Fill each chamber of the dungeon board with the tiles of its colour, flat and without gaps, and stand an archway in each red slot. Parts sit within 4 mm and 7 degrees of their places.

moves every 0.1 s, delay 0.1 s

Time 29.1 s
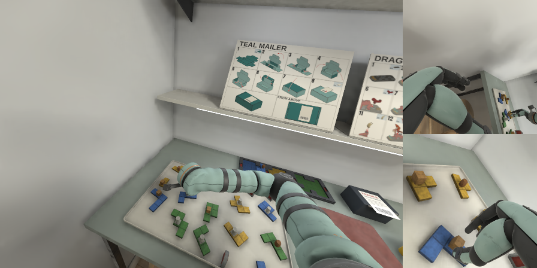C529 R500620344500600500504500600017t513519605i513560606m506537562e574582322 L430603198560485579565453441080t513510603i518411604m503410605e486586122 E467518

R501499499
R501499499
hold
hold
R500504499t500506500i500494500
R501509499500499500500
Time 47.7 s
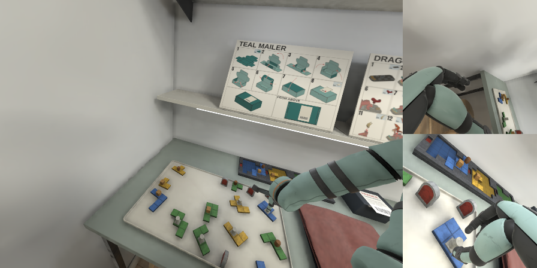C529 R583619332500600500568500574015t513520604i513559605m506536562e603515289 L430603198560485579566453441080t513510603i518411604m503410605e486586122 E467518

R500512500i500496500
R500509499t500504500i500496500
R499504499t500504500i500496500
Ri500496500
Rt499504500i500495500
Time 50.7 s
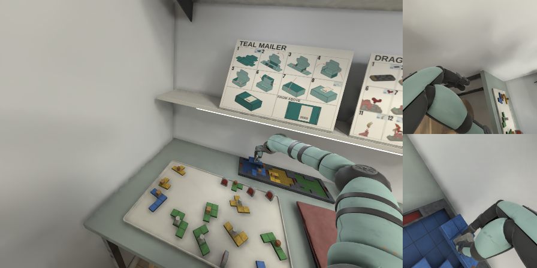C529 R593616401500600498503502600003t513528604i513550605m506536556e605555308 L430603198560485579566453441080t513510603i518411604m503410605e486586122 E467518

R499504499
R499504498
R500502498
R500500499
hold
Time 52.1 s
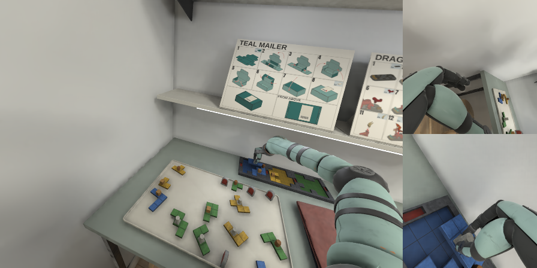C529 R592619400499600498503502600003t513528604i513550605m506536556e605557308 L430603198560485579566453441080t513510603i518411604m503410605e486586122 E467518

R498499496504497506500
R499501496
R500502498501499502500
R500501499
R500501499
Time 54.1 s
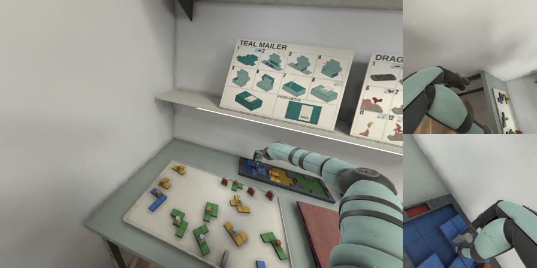C529 R592622400497600504502496600006t513526604i513553606m506536556e607556306 L430603198560485579566453441080t513510603i518411604m503410605e486586122 E467518

R497485498
R493486497500501500500m499500504
R482490495500503500500m499501503
R468495493500505500500m500501503
R454498490499507500500
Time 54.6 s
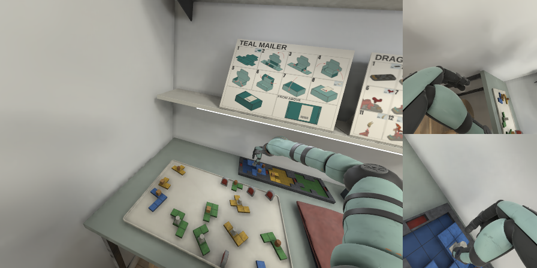C529 R588616399497600504504496600016t513519604i513560606m505536561e607552305 L430603198560485579566453441080t513510603i518411604m503410605e486586122 E467518

R443499487499508500500
R438498487500509500500
R437498487499510500500
R437498486499510500500
R437497486499509500500
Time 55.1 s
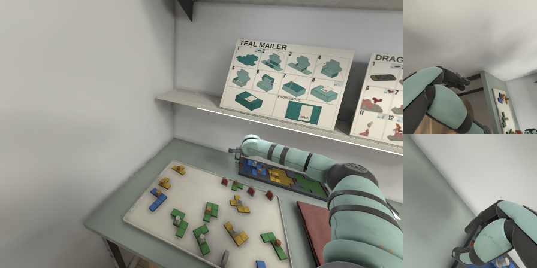C529 R558616393498600503520497598017t513519604i513560606m506536562e601558311 L430603198560485579566453441080t513510603i518411604m503410605e486586122 E467518

R437497486499509499500
R437498486499510499500
R437498486499510500500
R437498486499510500500
R438499486499510500500
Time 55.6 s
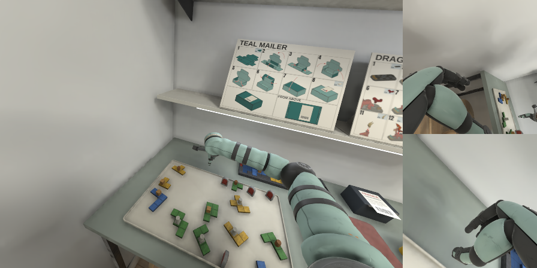C529 R523616385499600502537499593017t513519604i513560606m506536562e578570324 L430603198560485579566453441080t513510603i518411604m503410605e486586122 E467518

R439499486499509499500
R444501488499508499500
R453504489500507500500
R467506492500505501500
R481505495500503501500
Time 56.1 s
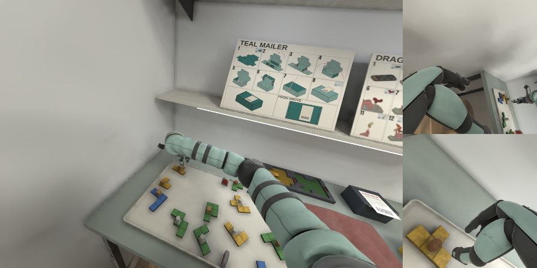C529 R491617379501600500552500585017t513519604i513560606m506536562e547575328 L430603198560485579565453441080t513510603i518411604m503410605e487586122 E467518

R492503497
hold
hold
hold
hold
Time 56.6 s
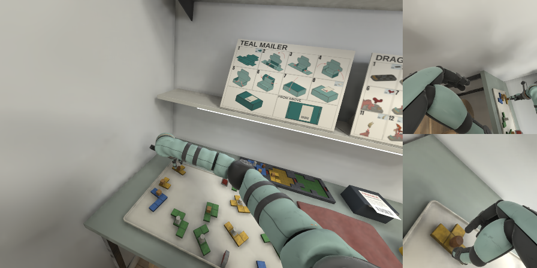C529 R485619378500600500555500584017t513519604i513560606m506536562e541576327 L430603198560485579565453441080t513510603i518411604m503410605e486586122 E467518

hold
R502499500
hold
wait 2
R500505500t500505500i500493500
R500510500e497501499
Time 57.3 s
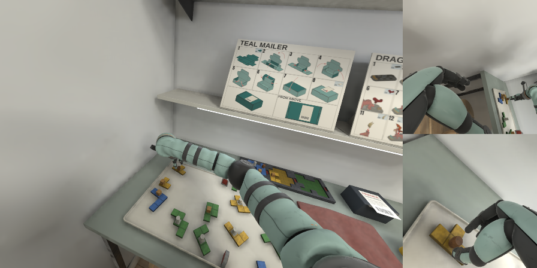C529 R486619378500600500555500584017t513519604i513560606m506536562e541576327 L430603198560485578565453441080t513510603i518411604m503410605e486586122 E467518

R501510500t500505500i500493499
R501508500t499504500i500493500
R501504499t499504500i500494500
Rt500502500i500498500
Rt501504499i501496498m500500499
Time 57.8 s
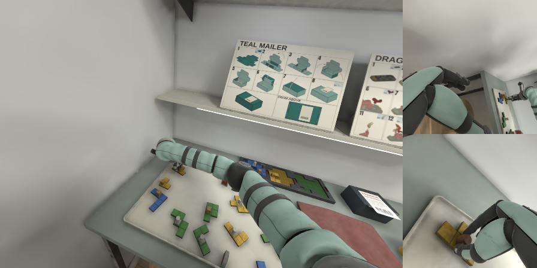C529 R485625378500600500555500584007t513525605i513551606m506536562e541577326 L430603198560485579565453441080t513510603i518411604m503410605e486586122 E467518

Rt501505498i501494497m500500497
Rt500507498i501493498
R502498499m500500497
R507492500m500500497
R516484501t501506499
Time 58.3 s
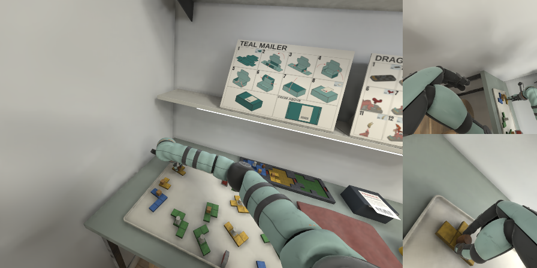C529 R486625378500600500555500584006t513525604i513551605m506537559e541577326 L430603198560485579565453441080t513510603i518411604m503410605e486586122 E467518

R530474502500498500500
R544465503500497500500m500500498
R555463504500497500500
R563467505500497500500
R565478506499496500500
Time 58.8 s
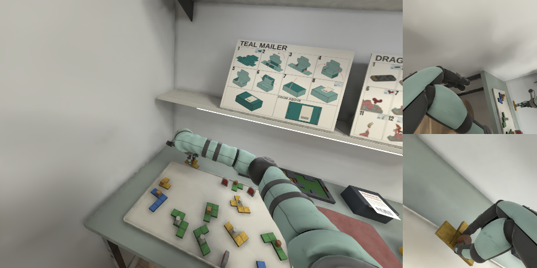C529 R505611380499600500552500586006t513525605i513550606m506537556e561571328 L430603198560485578565453441080t513510603i518411604m503410605e486586122 E467518

R565488506499496499500
R565494505499496499500
R564497505500496500500
R564499505500497500500
R564501505499497500500
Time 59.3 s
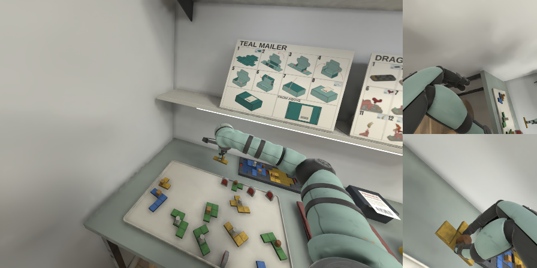C529 R540605384499600500545501589006t513525605i513550606m506537556e591561318 L430603198560485578565453441080t513510603i518411604m503410605e486586122 E467518

R563504505499496500500
R563505505500496500500
R563505505500497500500
R563505505500497500500
R563505505500496500500
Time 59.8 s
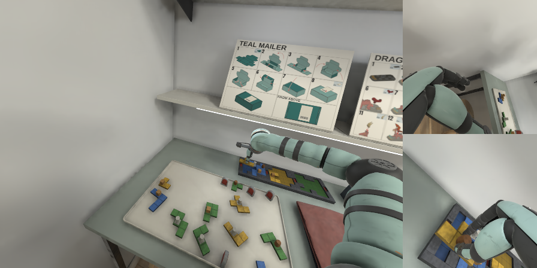C529 R576608387499600498539502592006t513525605i513550606m506537556e607547304 L430603198560485578566453441080t513510603i518411604m503410605e486586122 E467518

R563505505500496500500
R561505505501497500500
R558505505501497500500
R548505503500497499500
R535506502500498499500
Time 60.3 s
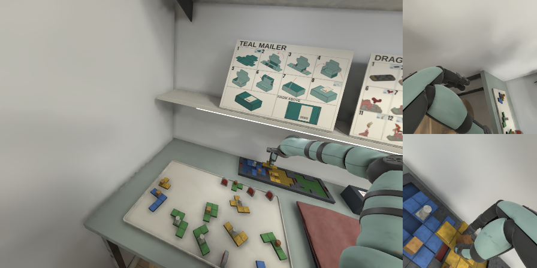C529 R611612391498600498532502595006t513525605i513550606m506537556e609542300 L430603198560485578566453441080t513510603i518411604m503410605e486586122 E467518

R519506501
R507506499500499499500
R502506498
R500506499
R499505499
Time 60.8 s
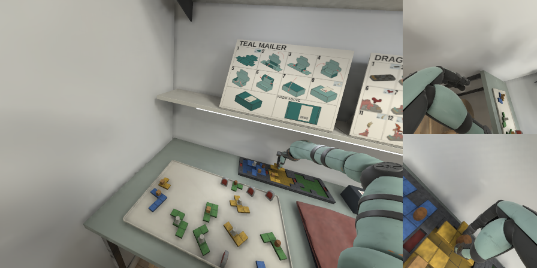C529 R621617391499600498530502595006t513525605i513550606m506537556e610547301 L429603198560485579566453441080t513510603i518411604m503410605e485586122 E467518

R499505499
R500503499
R500501499
hold
hold
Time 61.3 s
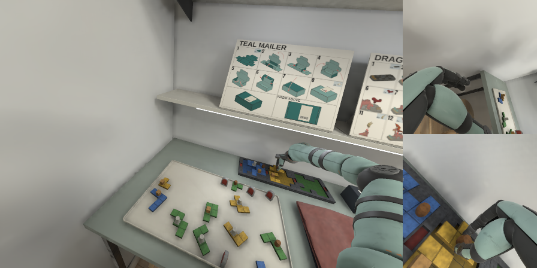C529 R621620392500600498530502595006t513525605i513550606m506537556e610550301 L429603198560485579566453441080t513510603i518411604m503410605e485586122 E467518

hold
hold
hold
R498497498
hold
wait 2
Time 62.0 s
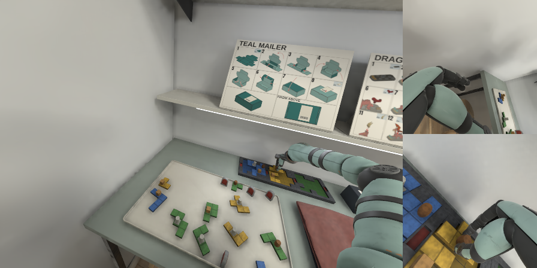C529 R621620391500600498530502595006t513525605i513550606m506537556e610549301 L429603198560485579566453441080t513510603i518411604m503410605e485586122 E467518

R500499500497500500500
R500500500494500500500
R500502500
R500503499
R499501499501500500500
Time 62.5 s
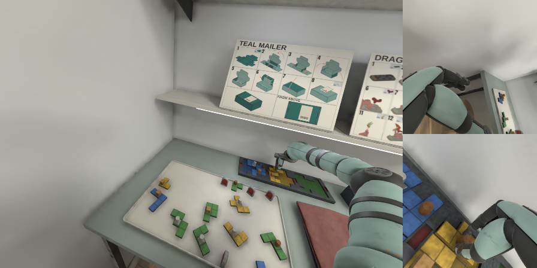C529 R621621392499600492530507595006t513525605i513550606m506537556e609553302 L430603198560485579566453441080t513510603i518411604m503410605e486586122 E467518

R499500499503500501500
R499500499
R499499499501499501500
R500499499
R500498499500500500500
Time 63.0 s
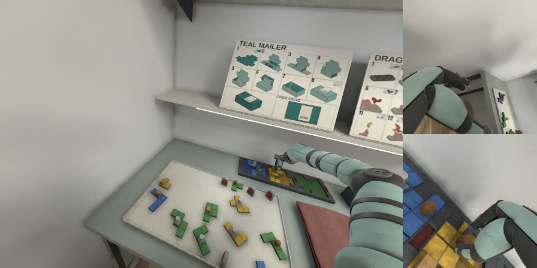C529 R621622392498600495529505596006t513525605i513550606m506537556e610553302 L429603198560485579566453441080t513510603i518411604m503410605e485586122 E467518

hold
hold
R499499499t501505499i501495499
R499500499t500502500i500498500
R500500499t500499500i500501500
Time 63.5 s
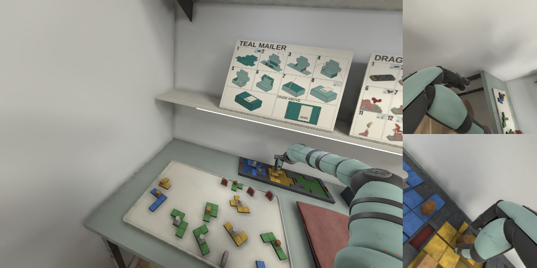C529 R621623392498600495529505596006t513525605i513550606m506537556e610553302 L429603198560485579566453441080t513510603i518411604m503410605e485586122 E467518

Rt500499500
R499497498t500498500i500502500
R499495498t500498500i500503500
R500490499t500495500i499507500m500500501
R499485499i500507500m500499503
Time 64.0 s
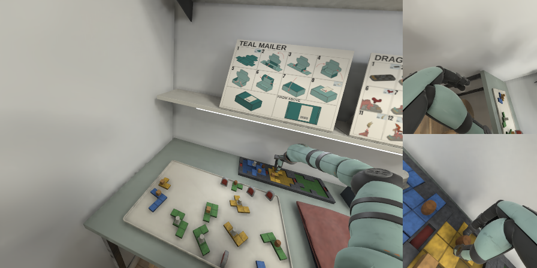C529 R621622392498600495529505596010t513522605i513553606m506537556e610553302 L429603198560485579566453441080t513510603i518411604m503410605e485586122 E467518

R495483497500498500500
R489484494501494500500m500499503
R479489489501488500500m499501504
R468495484501482500500
R459497481501478500500m500500502
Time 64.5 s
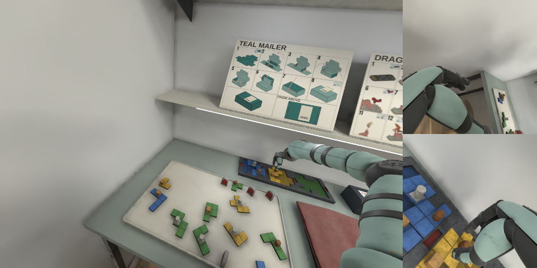C529 R613616389499600496516504599017t513518605i513560606m505536561e610544300 L429603198560485579566453441080t513510603i518411604m503410605e485586122 E467518

R453498479500475500500m500500501
R450498477500473501500
R450499477501473501500
R451498478501473501500
R451498478501472501500
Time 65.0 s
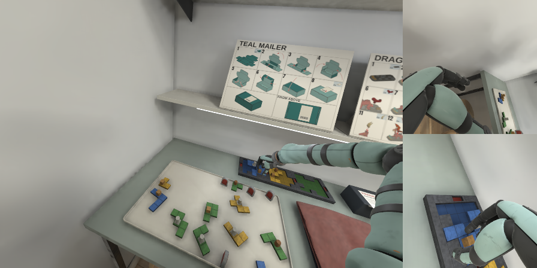C529 R588616377501600498468503595017t513518605i513560606m505536562e607531297 L430603198560485579566453441080t513510603i518411604m503410605e486586122 E467518

R450498478501472501500
R450499478500473501500
R455501480500476502500
R461504483501479502500
R472506488501485501500
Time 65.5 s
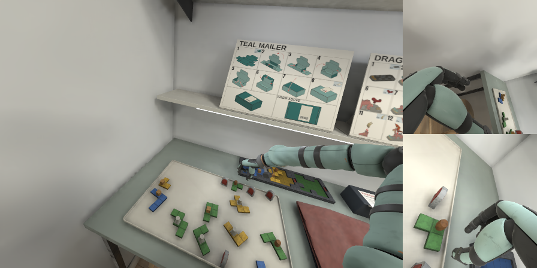C529 R563617366501600500427501569017t513518605i513560606m505536562e608532297 L430603198560485579566453441080t513510603i518411604m503410605e486586122 E467518

R483506492500491501500
R492503496
hold
hold
hold
hold
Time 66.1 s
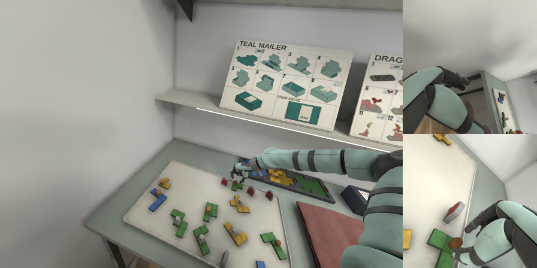C529 R556620363499600500420500560017t513518605i513560606m505536562e609537299 L430603198560485579566453441080t513510603i518411604m503410605e486586122 E467518

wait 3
R499498498500499500500e501504497
Re504507497
Re507512496
Re510518494
Re513525492
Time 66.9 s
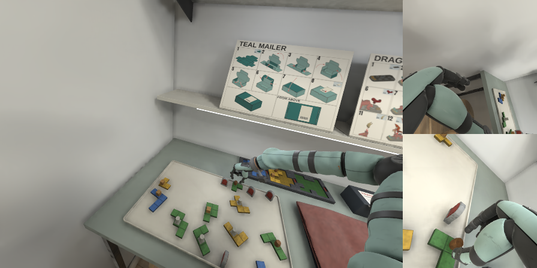C529 R556620363500600500419500559017t513518605i513560606m505536562e610540298 L430603198560485579566453441080t513510603i518411604m503410605e486586122 E467518

R500498500e514532491
Re511536493
Re509539493
Re506543492
Re502546492
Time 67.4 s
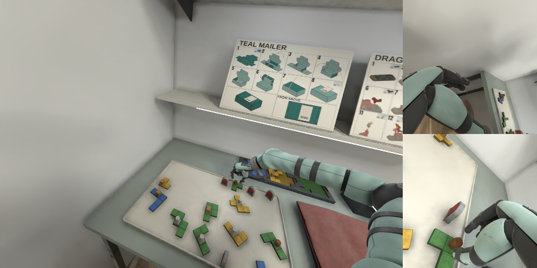C529 R556619363499600500419500559017t513518605i513560606m505536562e617557293 L430603198560485579566453441080t513510603i518411604m503410605e486586122 E467518

Rt500503500i500497500e497545494
R500502499t500507500i500493500e494539496
R500508498i500493500e495527497
R499510499t500506499i500492499
R499509499t500506499i500492499
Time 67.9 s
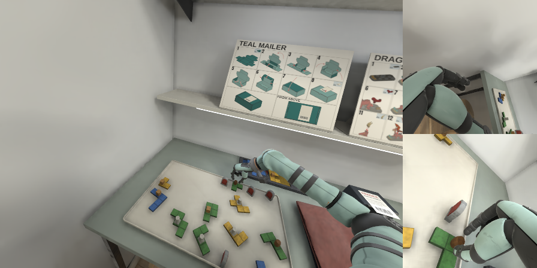C529 R556621363499600500419500559009t513523605i513555606m505536562e616579290 L430603198560485579566453441080t513510603i518411604m503410605e486586122 E467518

R499505499t500505500i500493500
R500501498t500503499i500496499
Rt501505498i501494497m500500498
Rm500500497
hold
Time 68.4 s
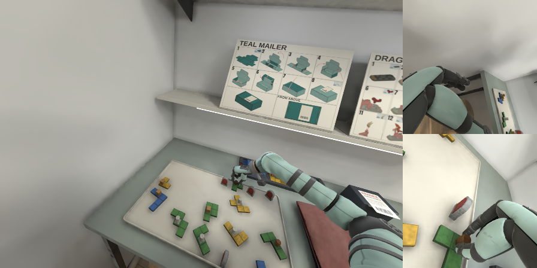C529 R556624363499600500419500559006t512525605i513551606m505536562e615581290 L430603198560485579566453441080t513510603i518411604m503410605e486586122 E467518

Rm500500497
R500494499
R500487499
R503477500500502500500i501495499m500500498
R510467500500504499500
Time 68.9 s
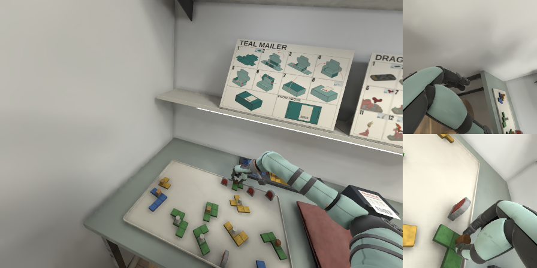C529 R556622363499600500419500559006t513525604i513551605m505537558e616579290 L430603198560485579566453441080t513510603i518411604m503410605e486586122 E467518

R522464500500508499500
R535467500500513500500
R547476501500518500500
R555487502500521500500
R559495502500522499500
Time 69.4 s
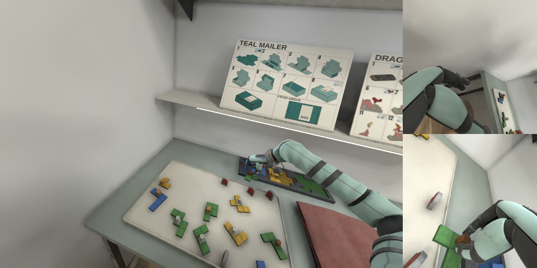C529 R572606364500600500433500574006t513525604i513551606m505537556e622570284 L430603198560485578565453441080t513510603i518411604m503410605e486586122 E467518

R560500503500523499500
R560503503500523499500
R560505502499523499500e504505486
R561507502499523499500e502506490
R561509502500523499500
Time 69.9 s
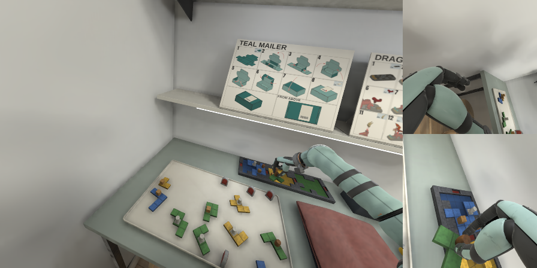C529 R605607366499600499470501595006t513525604i513551605m505537556e626572273 L430603198560485578566453441080t513510603i518411604m503410605e486586122 E467518

R560509502500523499500
R560510502500523499500
R560510503500523499500
R560510503499523499500
R560509503499523499500
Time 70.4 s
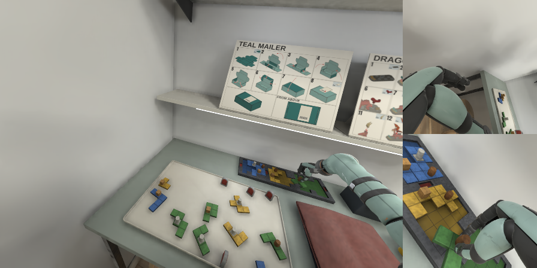C529 R638613368498600499513502599006t513525604i513551605m505537556e625573274 L429603198560485579566453441080t513510603i518411604m503410605e485586122 E467518

R559509502500523498500
R551509502500520498500
R541508502500516498500
R527506501500511498500
R513504500500506499500
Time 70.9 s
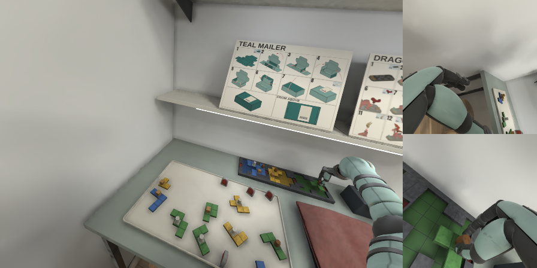C529 R667618369498600498549503587006t513525604i513551605m505537556e619572288 L429603198560485579566453441080t513510603i518411604m503410605e485586122 E467518

R505501499
hold
hold
R500499499500500499500
hold
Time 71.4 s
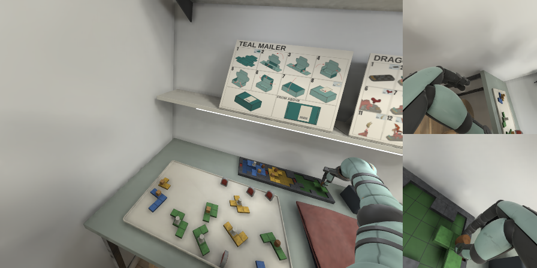C529 R671620370498600498553502585006t513525604i513551605m505537556e616571292 L429603198560485579566453441080t513510603i518411604m503410605e485586122 E467518

R499498499
R499498499501500500500
R499499499503500500500
R499501499503499499500
R499503499
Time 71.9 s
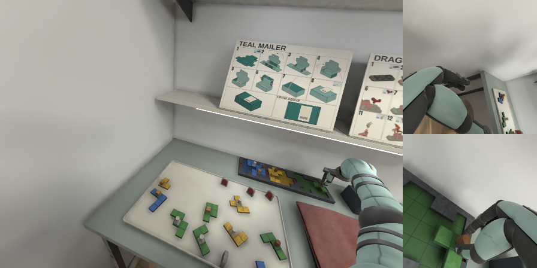C529 R671620370499600500553501585006t513525604i513551605m505537556e617572291 L429603198560485579566453441080t513510603i518411604m503410605e485586122 E467518

R499503499501500500500
R500502499
hold
hold
R499499498500500499500m500500499
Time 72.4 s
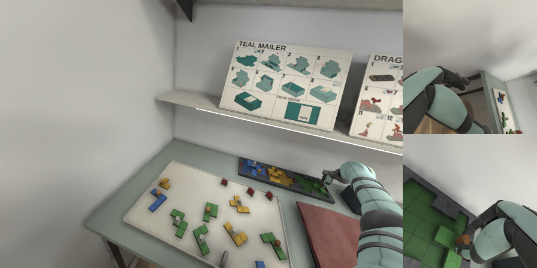C529 R672622370499600502553499585006t513525604i513551605m505537556e617574290 L429603198560485579566453441080t513510603i518411604m503410605e485586122 E467518

R499500498500500498500t500502500i500498500
R499500499t500499500i500501500m500500501
Rt500499500m500500501
R499497499t500498500i500502500
R500495499t500498500i500502500
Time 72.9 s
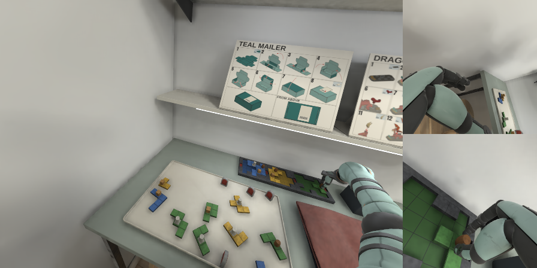C529 R672623370501600502553498585008t513524604i513552606m505537557e618574289 L429603198560485579566453441080t513510603i518411604m503410605e485586122 E467518

R499490499t500496500i500504500
R497484498500498499500i499506500m500500502
R491479496500491499500t500498500m500499503
R482477494500484500500m500499503
R471484491500474501500m500500503
